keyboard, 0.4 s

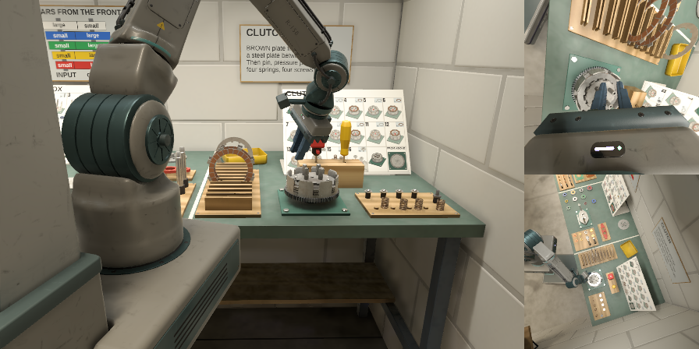R 90 227 889, -24 88 41, -35 -47 81, 18. Base. Camera 1155, 0 31 95, 100 -1 0

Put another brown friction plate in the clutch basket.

> a77 r14 w33 k12 e10 l4
